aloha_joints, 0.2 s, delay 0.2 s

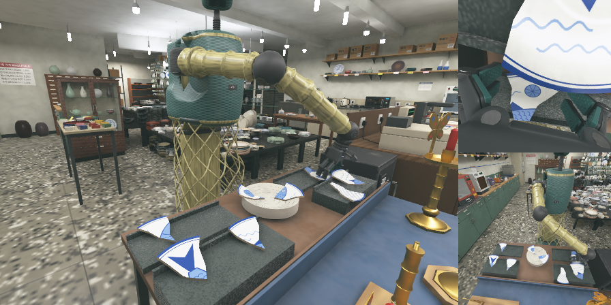R joints 86 -4 59 72 110 66 69, 668 226 827, -24 -5 -97, 1 -100 5, 112. Torso joints 799. Base. Camera 1130 -772 1213, -75 61 -28, 63 78 2
[1.500, -0.066, 1.029, 1.262, 1.915, 1.160, 1.207, 1.00, 0.799, 0.000, 0.000, 0.000]

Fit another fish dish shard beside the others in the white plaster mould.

[1.478, -0.072, 1.016, 1.250, 1.906, 1.150, 1.207, 1.00, 0.799, 0.000, 0.000, 0.000]
